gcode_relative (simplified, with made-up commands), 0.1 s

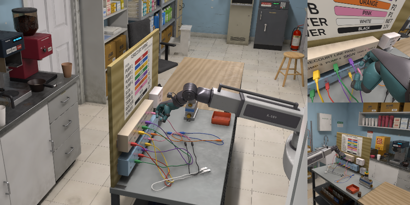R 771 94 214, 33 36 -87, 66 -75 -6, 10, tips 17 27 104, 18 68 105, 6 36 87, -8 31 78, -18 32 70. Base. Camera 367 1699 1028, 24 -89 -40, -96 -27 2

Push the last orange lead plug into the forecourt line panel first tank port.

G91 G1 X-2.8 Y0.3 Z-0.5 A-0.1 B0.2 C3.7 S10.5
